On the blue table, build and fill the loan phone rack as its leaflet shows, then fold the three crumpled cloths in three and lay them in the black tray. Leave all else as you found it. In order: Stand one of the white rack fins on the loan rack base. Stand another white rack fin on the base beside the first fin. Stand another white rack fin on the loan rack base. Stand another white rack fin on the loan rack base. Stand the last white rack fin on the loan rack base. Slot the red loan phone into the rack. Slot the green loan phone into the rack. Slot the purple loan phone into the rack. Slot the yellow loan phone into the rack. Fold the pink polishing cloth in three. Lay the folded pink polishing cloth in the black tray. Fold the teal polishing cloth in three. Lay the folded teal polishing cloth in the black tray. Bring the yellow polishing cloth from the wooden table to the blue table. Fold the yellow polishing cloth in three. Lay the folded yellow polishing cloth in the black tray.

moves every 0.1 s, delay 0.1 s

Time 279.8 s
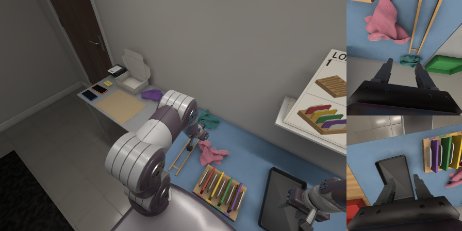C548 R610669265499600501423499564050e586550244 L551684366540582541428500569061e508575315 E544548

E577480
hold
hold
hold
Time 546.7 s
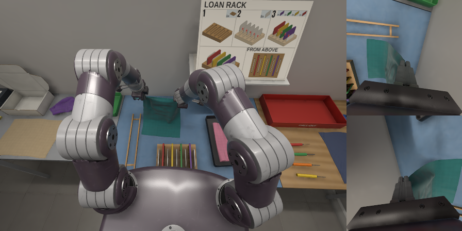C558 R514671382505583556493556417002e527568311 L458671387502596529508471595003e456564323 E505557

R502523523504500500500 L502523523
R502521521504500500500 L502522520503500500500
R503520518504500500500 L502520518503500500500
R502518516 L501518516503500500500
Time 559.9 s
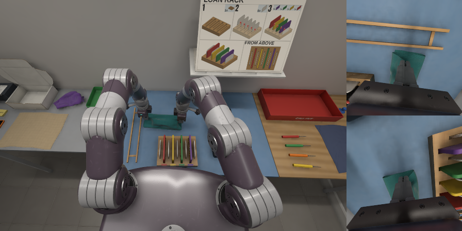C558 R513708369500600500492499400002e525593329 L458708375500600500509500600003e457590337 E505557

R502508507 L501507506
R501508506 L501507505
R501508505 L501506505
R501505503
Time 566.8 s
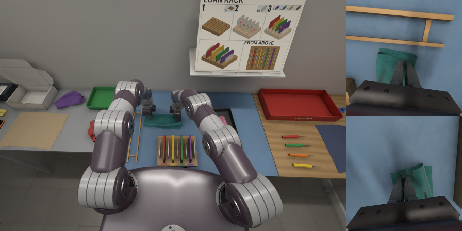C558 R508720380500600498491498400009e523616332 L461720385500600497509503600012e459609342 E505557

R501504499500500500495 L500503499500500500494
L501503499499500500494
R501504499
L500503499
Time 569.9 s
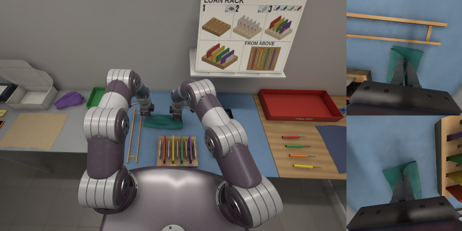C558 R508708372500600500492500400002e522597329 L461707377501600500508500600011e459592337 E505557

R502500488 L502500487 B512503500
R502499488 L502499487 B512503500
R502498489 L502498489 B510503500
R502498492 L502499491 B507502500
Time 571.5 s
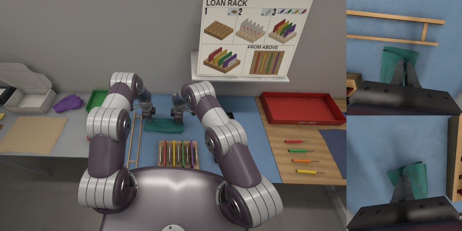C558 R509713370500600500492500400002e522600330 L463714375500600500508500600011e460596338 E505557

R501502506501500500521 L501502506500500500518
R501500507 L501500506
R501499509500500500515 L501498507501500500513
R502498510 L501498506
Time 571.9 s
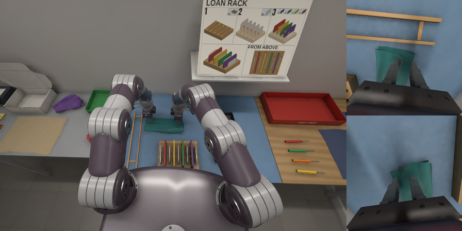C558 R509714374500600500492500400044e523603330 L463715378500600500509500600044e460599339 E505557

R502498509 L501498506
L501498504
hold
hold
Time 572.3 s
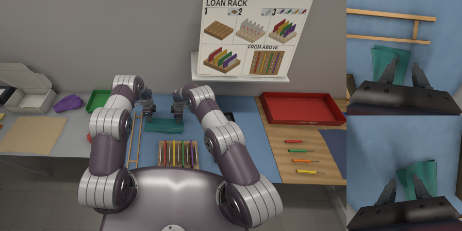C558 R510714377500600499492499400046e524606331 L463714381500600500509500600044e460600339 E505557

hold
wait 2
L500499500
hold
hold
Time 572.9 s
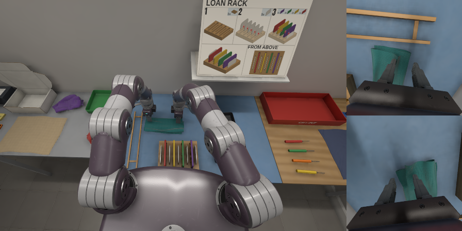C558 R509714377500600500492500400046e524606331 L463714381500600500509500600044e460600339 E505557

hold
R500502500499500501500 L501502499498500500500
R500505500497500501500 L501506499495500500500
R500508499496500500500 L501508500495500501500
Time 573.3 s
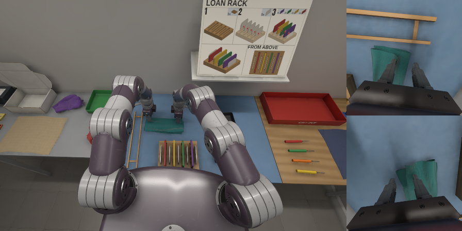C558 R509715377500600498492498400046e524607331 L463715381500600498509502600044e460601340 E505557

R501509499497500500500 L501508500496500501500
R501507499 L501507499
R500505499 L501505499
hold
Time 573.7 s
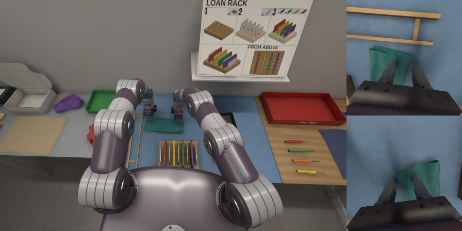C558 R509718377500600495492495400046e524613331 L463719381499600493509507599044e460607340 E505557

hold
R501499499
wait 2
R500500499 L500501499
R500502498 L500502499
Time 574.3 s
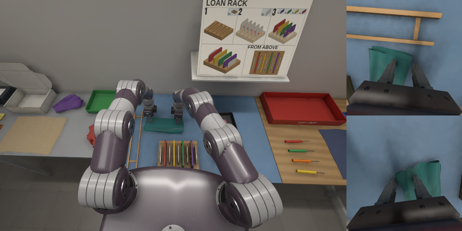C558 R509719377500600495492495400046e524614331 L463720381499600493509507599044e461608341 E505557

R501503498 L501502499
R501502499 L501502499
R501503498 L500503498
hold
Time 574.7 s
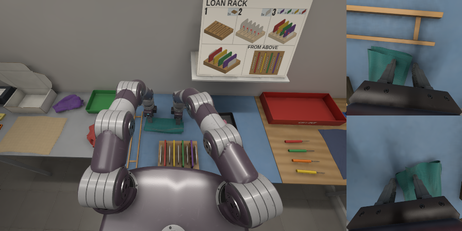C558 R509720378500600495492495400046e524615332 L463721381499600493509507599044e461609341 E505557

hold
R501503498499500500500 L500503498499499500500
R501504497498500500500 L500503497
R501503495498501500492 L500502496498500500494
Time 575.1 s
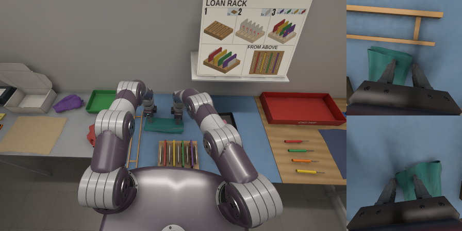C558 R509720378500600494492494401046e524616332 L463721382499600493509507599044e460609341 E505557

R500503494498501501500 L500502495
R500503493498500501486 L500502493498500500494
R501503492 L500502492
R501503492499500500493 L500502493498500500494
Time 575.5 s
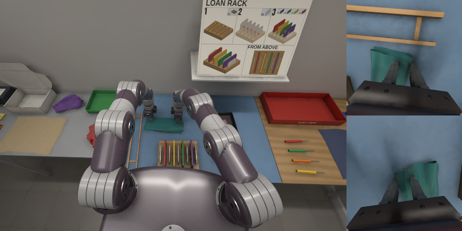C558 R509720377499600492491492401033e524616332 L463721381499600492509508599032e460609341 E505557

R501503492498500500500 L500502492
R501503494498500500494 L500502493498500500494
R501502494498500500500 L500502493
R500503494498500500494 L500502495498499500494
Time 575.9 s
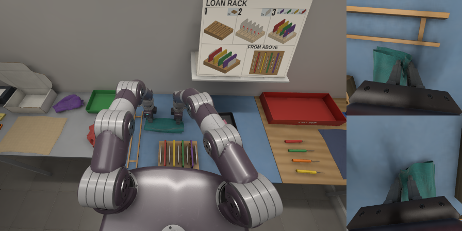C558 R509720375499600490491490401020e524616332 L463720379499599490509510599021e460608341 E505557

R500503494498500500500 L500502494
R501503494498500500493 L499502495498500500493
R501502494499500500493 L499502494498500500493
hold
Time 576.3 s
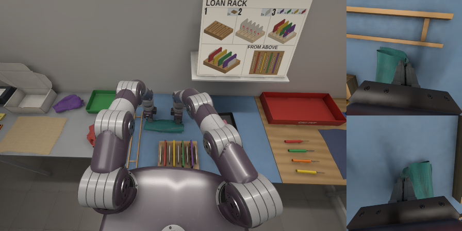C558 R509720374499599488491488401007e524616332 L463720378499599488508512599007e460608341 E505557

R501503496 L500502496500500500500
hold
hold
hold
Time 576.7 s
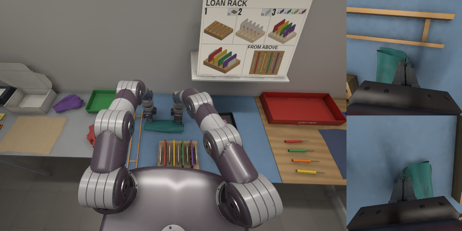C558 R509720373499599488491488401007e524615332 L463720377499599488508512599007e460608341 E505557

R501500497500500500500 L500497497500500500500
R501496496501500500500 L500492496501500500500
R500491496503500501495 L500489497503500500495
R500488496503500501500 L500487496503500500500
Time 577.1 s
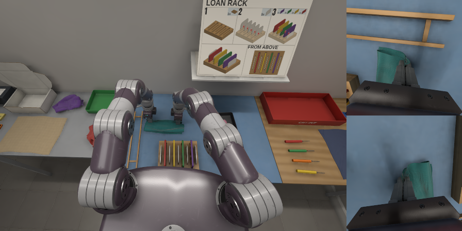C558 R509719372499599488491488401006e524613331 L463719376499599488508512599006e460606340 E505557

R500486494503499500500 L500486495503500500500
R500484494503499499500 L500484494503501500500
R500481493503500500500 L500481492503501500500
R500480492503500500500 L499481492503500500500
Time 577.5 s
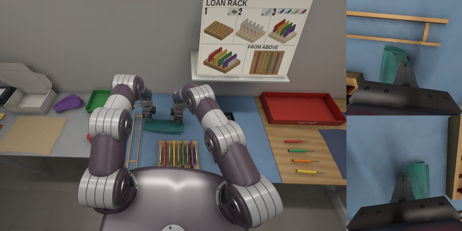C558 R509713371499600493492493401003e523604331 L463713375499600493509507599004e460598339 E505557

R500487494 L500488494
L500495497
hold
R501500500
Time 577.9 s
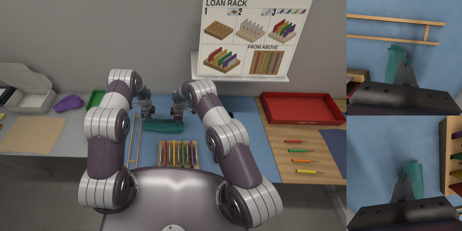C558 R508708369499600496492496400003e523597330 L462708373499600496509504600004e460591337 E505557

hold
hold
hold
hold
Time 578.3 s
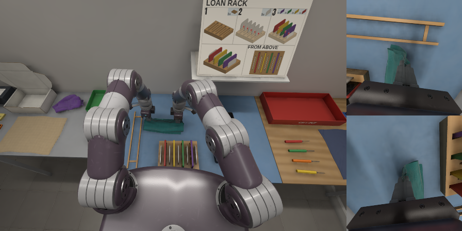C558 R508708369499600496492496400003e523597329 L462708373499600496509504600004e460591337 E505557

R499488494502500500500 L499488494502500500500
R498476489503500500500 L498476489503500500500
R497470486502501500500 L497470487502501500500
R496470487501502500500 L496470489501502500500
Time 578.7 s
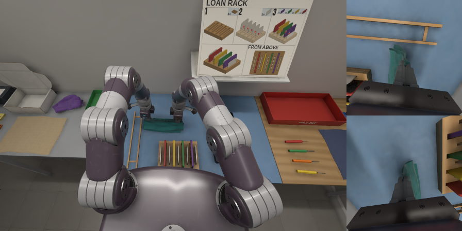C558 R508703366499600499492498400003e522590327 L462703370500600498509502600004e460585334 E505557

R495470488500504500500 L495470492501504500500
R494470488500505500500 L494470494500505500500
R493472487500505500500 L494472495499505500500
R493474485499506499500 L494474496499506500500
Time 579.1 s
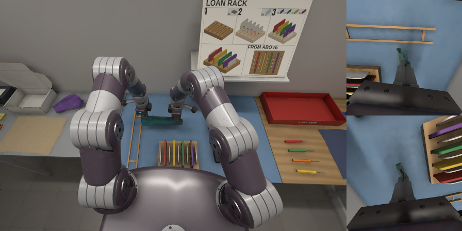C558 R505690362499600500486500401003e521577322 L459690367500600500514500599004e458573329 E505557

R493476485499507500500 L495476497500507500500
R493478486500508500500 L496478498500508500500
R494481487500508500500 L496481499500508500500
R494484487499507500500 L497484498500507500500
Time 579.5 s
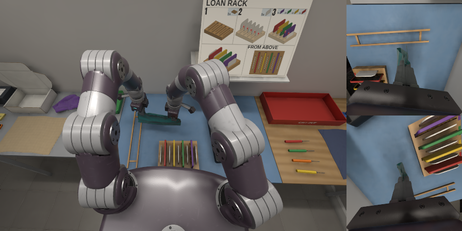C558 R502680356500600500476500403003e520568316 L457680367500600500524500597004e456566325 E505557

R494487488499506500500 L497486498500506500500
R495489490500505500500 L498489499500505500500
R497493494 L499493499500503501500
R500497497
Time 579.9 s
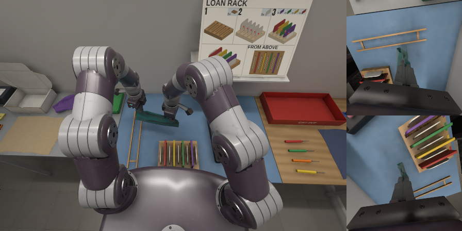C558 R499674351500600500467500406003e519563312 L455674366500600500533500594004e455562322 E505557

R501499499 L501499500
hold
R501499499500501500500
R501499499
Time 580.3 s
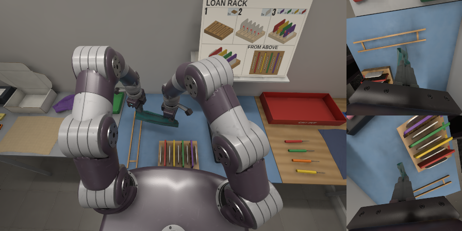C558 R499673351500600500467500406003e519562311 L455673367500600500534501594004e455562322 E505557

hold
hold
hold
B499500498
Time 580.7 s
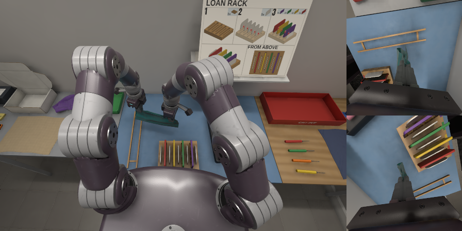C558 R499673351500600500466500406003e519562311 L455673367500600500534500594004e455562322 E505557

B497499490
B492497476
B487496461
B483495448
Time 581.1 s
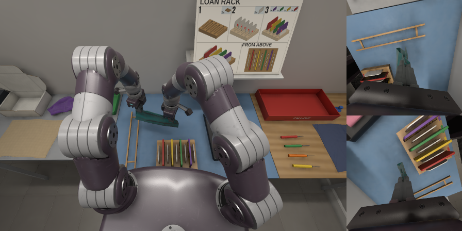C558 R499674350500600499466499406003e519562311 L456674366500600499534501594004e455561321 E505557

L502498497 B480495438
B478494432
B477494429
B478494430
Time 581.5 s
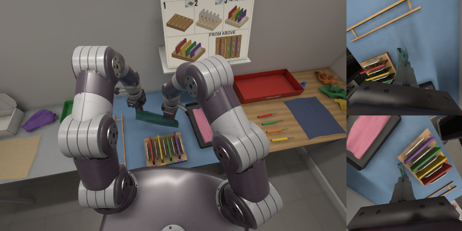C558 R499673351500600500466500406003e517562313 L455673366499600500534501594004e453561322 E505557

B480494435
B482495444
B485496454
B489497467
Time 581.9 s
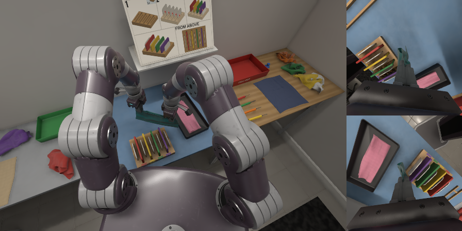C558 R499673351500600500466500406003e517562313 L455673367499600500534501594004e453562322 E505557

B494498483
B500499491
B505498483
B510495466
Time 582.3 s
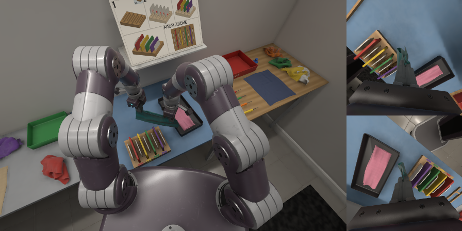C557 R499673351500600500466500406003e519563312 L455673367500600500534500594004e455562322 E505557

B514493451
B516492441
B517491438
B516492442
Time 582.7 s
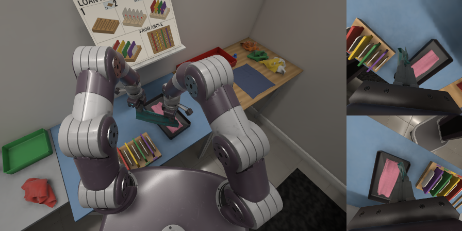C558 R499674351500600499466499406003e517562311 L455674367499600499534501594004e453562320 E505557

B513493452
B509495466
B504498484
hold
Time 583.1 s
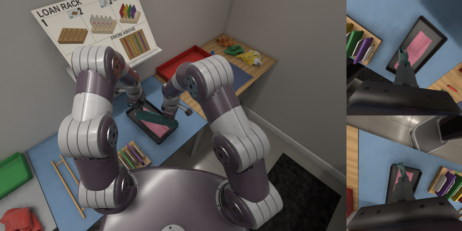C558 R498673350500600500466499406003e518562310 L455673366499600500534501594004e454561320 E505557

hold
hold
hold
hold
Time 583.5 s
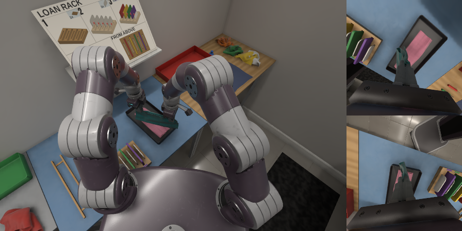C558 R499673351500600500466500406003e520562312 L455673367500600500534500594004e456562322 E505557

hold
hold
hold
hold
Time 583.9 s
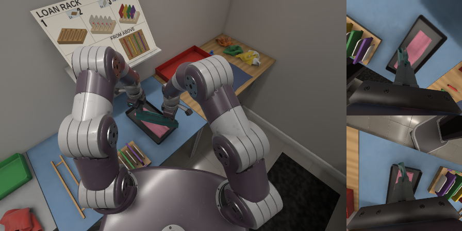C558 R499673351500600500466500406003e519562311 L455673367500600500534500594004e455562322 E505557

hold
hold
hold
hold
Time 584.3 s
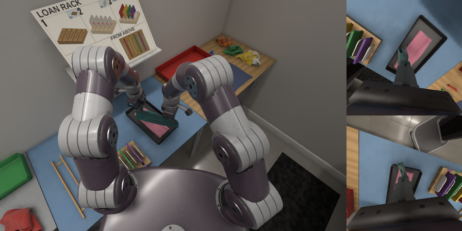C558 R499673351500600500466500406003e519562311 L455673367500600500534501594004e455562322 E505557

hold
hold
R499503498500502500500 L500503499500501500500
R497506496500503500500 L499506500501503501500
R495508496500504500500 L498508501501504501500
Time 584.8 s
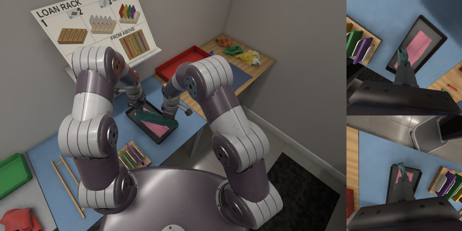C558 R499674351500600500465500406003e519563312 L455674367500600500534501594004e455562322 E505557

R495508495500504500500 L497508501501504501500
R494509495500504500500 L496508501502504501500
R493509495501504501500 L496509502502505502500
R492509496501504501500 L496509503502505502500
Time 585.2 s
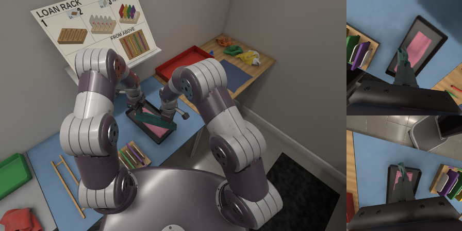C558 R496678349500600499460500409003e516565312 L454678367498600501540499592004e455565324 E505557

R492509495500505500500 L495508503501505501500
R489508496500506500500 L493507504501506502500
R487507496500507500500 L492507506502506502500
R484507497500507500500 L490507508502507502500
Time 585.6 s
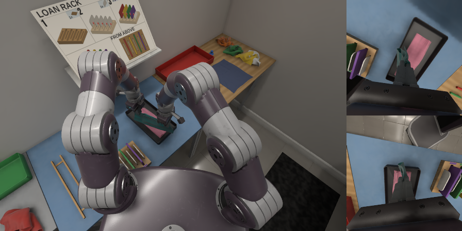C558 R492682348500600500453500412003e513569312 L451682369496600503547499588004e454568326 E505557

R482506498500507501500 L488506509502508503500
R481507498500508501500 L487506510502508503500
R480507499500508501500 L488507510501508503500
R482508500500507500500 L490507510501507502500
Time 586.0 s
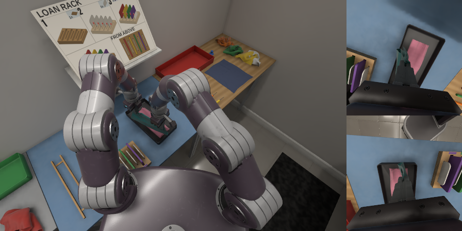C558 R484686347500600500443500418003e508573312 L446686374493600506557499582004e452572329 E505557

R484508501500507500500 L491508510502507502500
R486510501501506501500 L492510509501506502500
R488512501501505501500 L494511508500504501500
R491513502500504500500 L495512506500504500500
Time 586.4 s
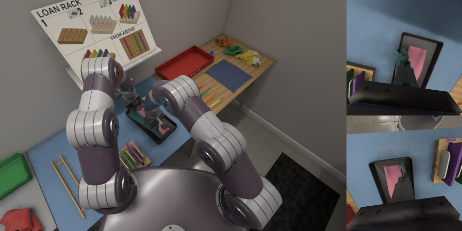C558 R476690348500600500435500424003e504579313 L441690378491599508565500576004e450577331 E505557

R494513502500504500500 L497513505500504500500
R499513503 L500513505499502499500
R503513505 L503513505
R506513506 L506512506499500499500
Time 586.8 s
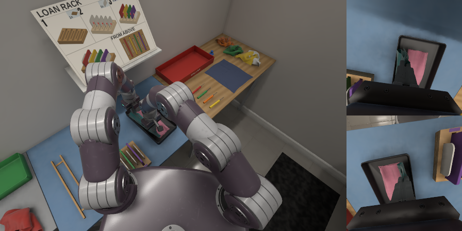C558 R473696350500600500431500428003e501586314 L440696381493599507569500573004e449583335 E505557

R508512507 L508511507499500499500
R510510509 L510511509499500499500
R511510510 L511510510499500498500
R512510510 L511509511
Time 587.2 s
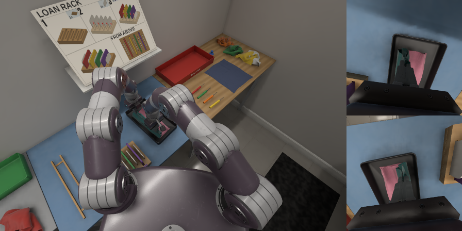C558 R476702353500600500431500427003e503591317 L443702385494600505569501573004e450590338 E505557

R511510510 L511509510500501499500
R511510510 L511509509499501498500
R510510509 L510510509499500498500
R509510508 L509510508499500498500
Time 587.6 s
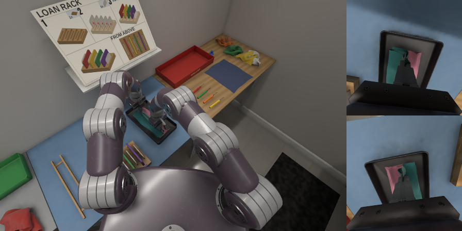C558 R481707358500600500431500427003e505596320 L447707390497600503569500572004e451598340 E505557

R508509507 L508510507
R507509505 L507509505499500499500
R505508503 L506507504
R504507502 L504507502500500499500
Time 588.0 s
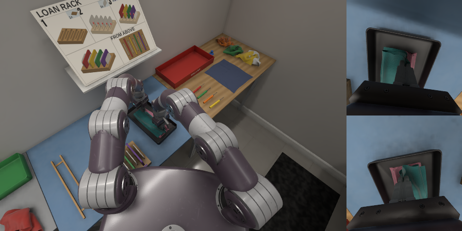C558 R484712361500600500431500427003e507601322 L450712393499600501569500573004e453606342 E505557

R504506502 L503506502500500499500
hold
R501501499 L501500499
hold
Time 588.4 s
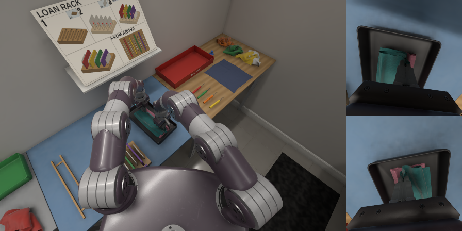C558 R485715363500600500431500427003e508604323 L452715394500600500569500573004e453610342 E505557

hold
R502498500497500503500 L501498500499500505500
R503498501495500505500 L502497501498501510500
R504498502494500506500 L503497502498501512500
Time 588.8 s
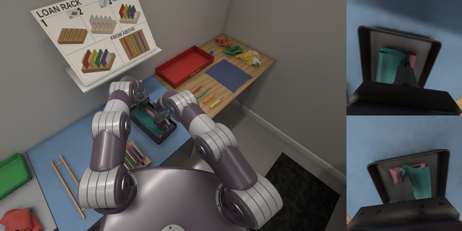C558 R485714363499600498431498427003e509604324 L452715395497600499568502573004e454610342 E505557

R504498501493500506511 L503498502499500511511
R503499502496500504500 L504499502500500507500
R504499504499500502520 L505499503501501503520
R505499504 L506499504
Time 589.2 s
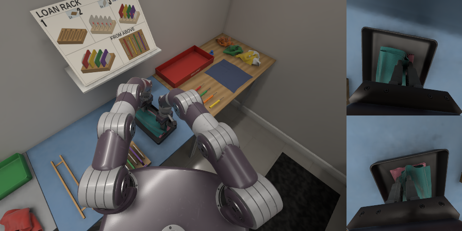C558 R486714364491599490432486428014e513607326 L453714396483598498568514572015e459614342 E505557

R506499504 L506499504
R505499503 L504499501
L502498500
hold
